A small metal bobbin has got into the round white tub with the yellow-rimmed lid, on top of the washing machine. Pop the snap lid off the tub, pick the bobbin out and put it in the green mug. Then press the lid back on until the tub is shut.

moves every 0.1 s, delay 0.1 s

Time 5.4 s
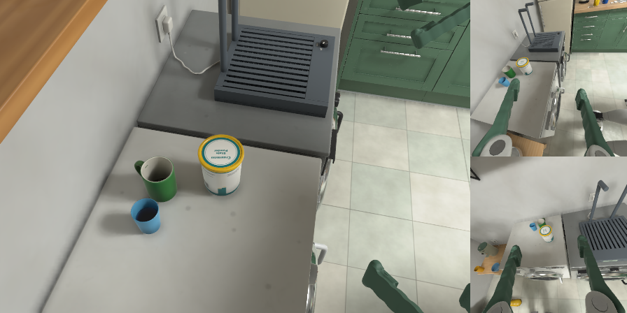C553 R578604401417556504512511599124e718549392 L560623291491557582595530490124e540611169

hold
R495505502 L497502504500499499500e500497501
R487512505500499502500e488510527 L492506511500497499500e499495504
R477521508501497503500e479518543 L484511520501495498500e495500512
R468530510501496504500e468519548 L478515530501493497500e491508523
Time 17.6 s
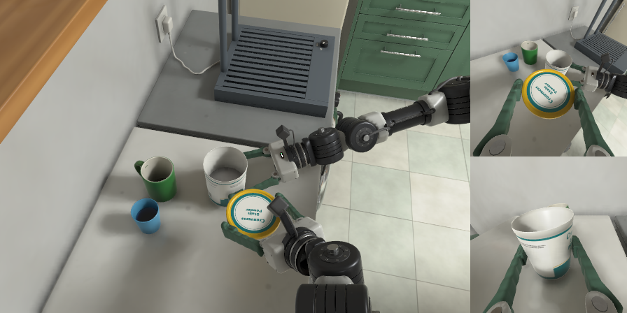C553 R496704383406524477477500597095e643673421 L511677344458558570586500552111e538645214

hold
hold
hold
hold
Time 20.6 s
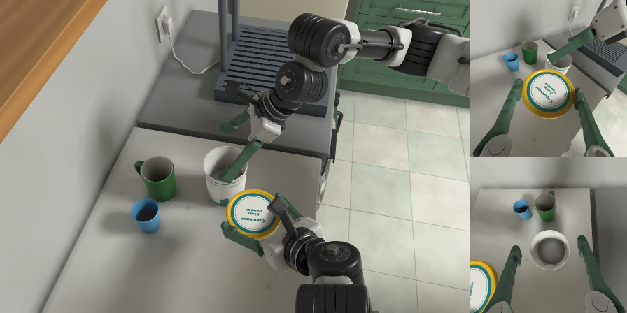C553 R496679383446584500500500600122e595629418 L511677344458558570586500552111e538645214

R501506499500500485460e478460484
R501505500500500484460e477458479
R501504500500500484460e474459472
R501505500500501484467e474462466
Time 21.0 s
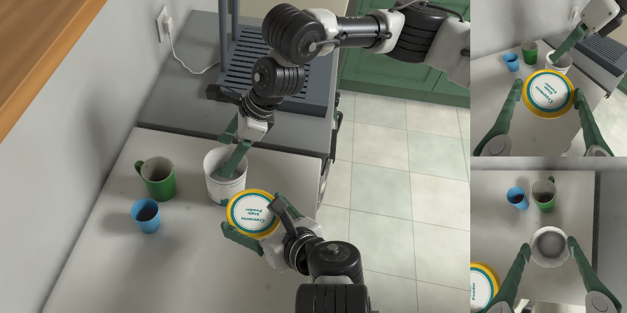C553 R496681383466594499500501600068e585612409 L511677344458558570586500552111e538645214

R501504500501501484500e474466458
R502504500501500485500e474472453
R502504500500500487500e474480449
R500508500500500491500e480492455 Le500500500
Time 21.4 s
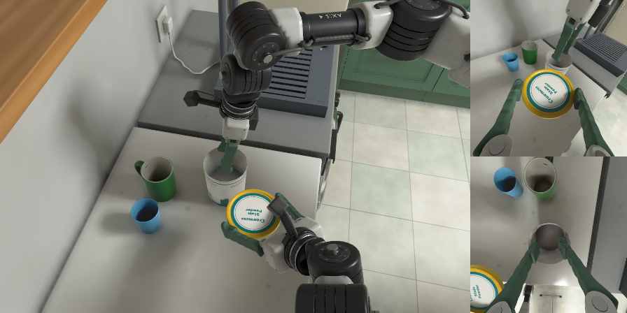C553 R497684383489599499500501600042e574600390 L511677344458558570586500552111e538644214

R499517500501500494500e486502467
R501529501501500496500e491513481
R498528501501500498500e496512488
R499535500e497514493
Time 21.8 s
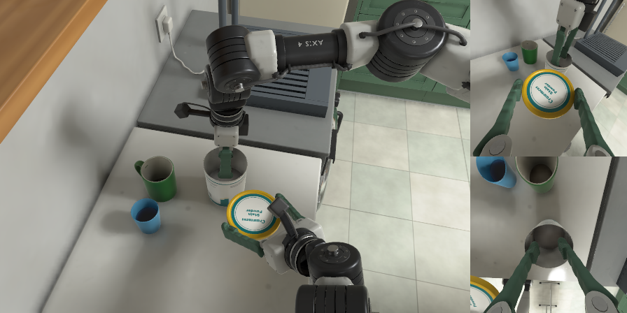C553 R496691383497600499500501600042e569603379 L511676344458557570586500552111e538645215

R500540500
R499535500
R500533500
R499522500
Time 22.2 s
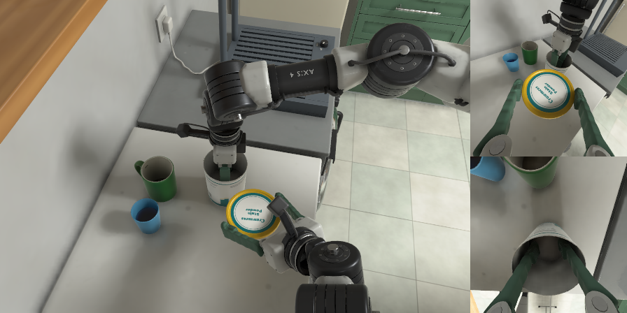C553 R497708383499600500500500600042e568612377 L511677344458558570586500552111e538645214

R499515500
R499510500
R500509500
R500509500
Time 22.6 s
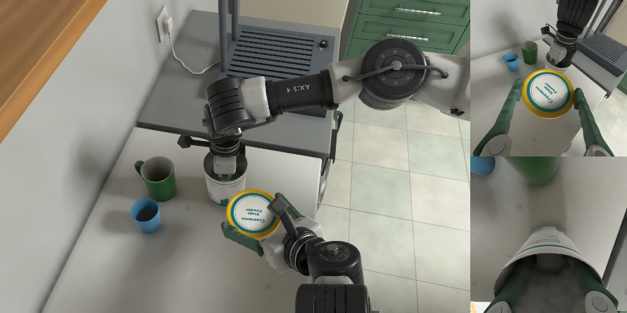C553 R496714383498600500500500600042e568616376 L511677344458558570586500552111e538645214

R499509500
R499506500
hold
hold
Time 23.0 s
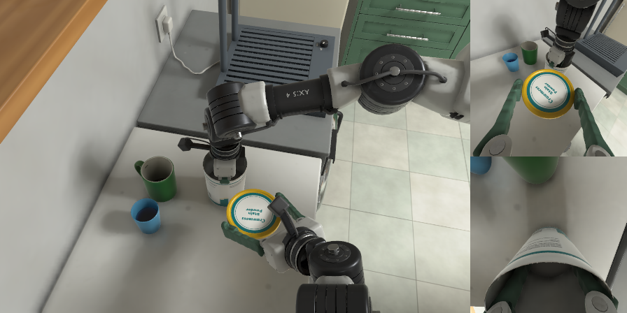C553 R496716383498600500500500600042e568617375 L511677344458557570586500552111e538645214

R501505500500500500490
R501505500500500500490
R501505500500500499490
R501505500500500500490
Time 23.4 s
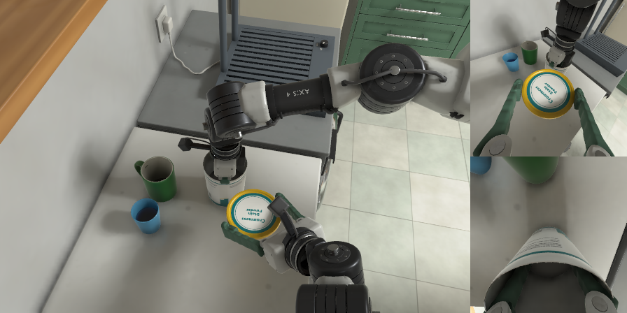C553 R496716383498600500500500600034e568617375 L511677344458558570586500552111e538645214

R500504500500500500490
R501504500500500500490
R500504500500500500490
R501504500500500499490
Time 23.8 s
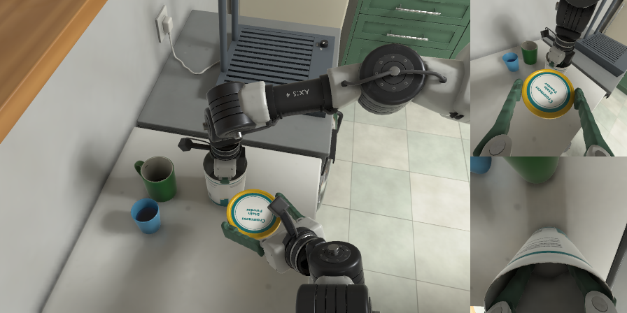C553 R496716383498600500500500600020e568617376 L511677344458558570586500552111e538645214

R500504500500500499490
R500504500500500500491
hold
hold
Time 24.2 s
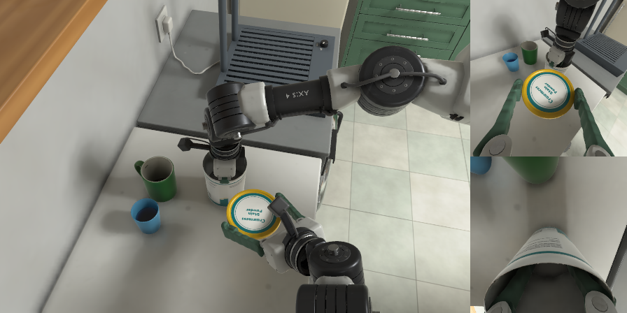C553 R496716383498600500500500600019e568617375 L511677344458557570586500552111e538645214

R501504500
hold
hold
R501498500
R501491500
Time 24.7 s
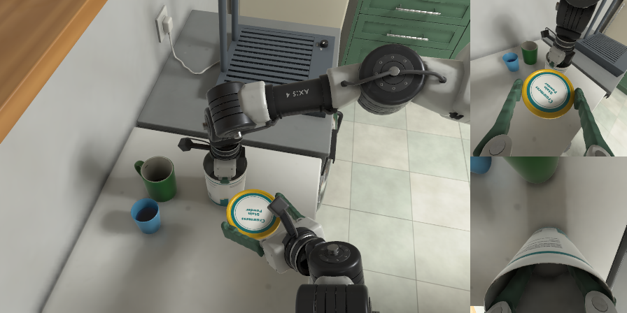C553 R496716383498600499500501600019e568617376 L511677344458558570586500552111e538645214

R500484501
R500479500
R501472499
R501464500
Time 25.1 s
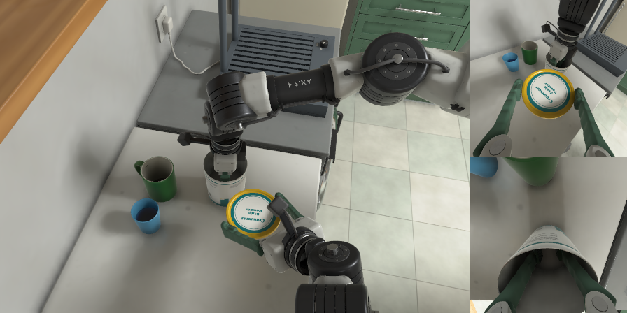C553 R496709383498600500500500600019e569610379 L511677344458558570586500552111e538645214

R501458501
R502457500e503470499
R502461500e503472497
R501467499e503475496
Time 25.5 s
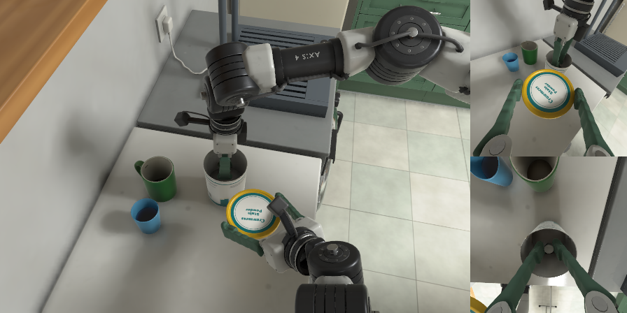C553 R497693383498600500500500600019e570601380 L511677344458558570586500552111e538645214

R501477499500500499500e501481495
R500482500
R500491501
R500497501
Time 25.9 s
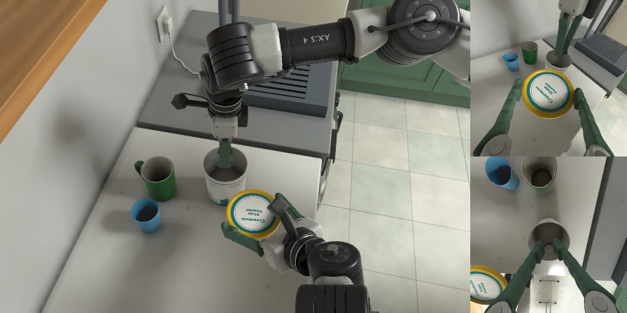C553 R497681383498600500500500600019e571592378 L511677344458558570586500552111e538645214

hold
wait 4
R500500499
hold
hold
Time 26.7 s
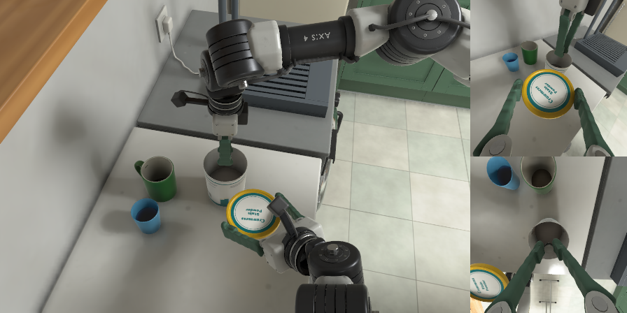C553 R497681383498600500500500600019e571592378 L511677344458558570586500552111e538645214

hold
R491497500500500504500
R481495501500500508500
R473494502500500513500
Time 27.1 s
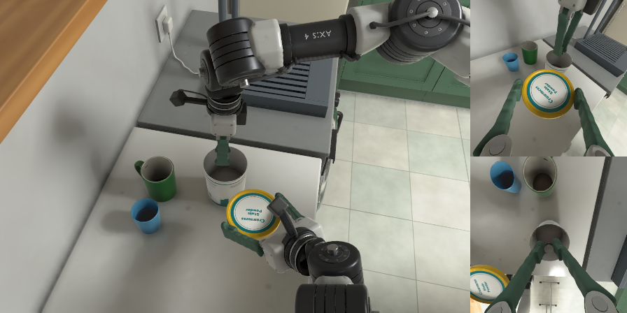C553 R493680383493600500500500600019e572591379 L511677344458558570586500552111e538645214

R465494501500500516500
R461495501500500518500
R461499501500500519500
R461503501499500520500 L500500500
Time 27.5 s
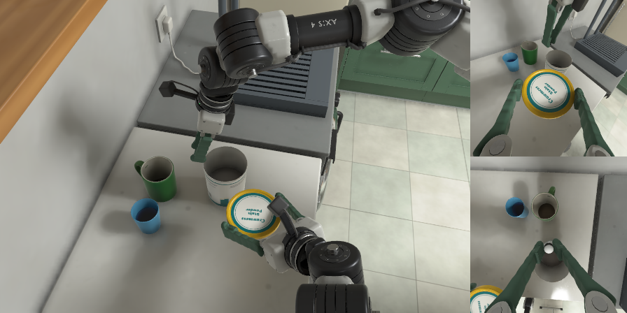C553 R478678383469595501500499600019e575592388 L511677344458558570586500552111e538645214

R461505501499500520500
R465509501499500518500
R469510501500500516500
R476510501500500513500
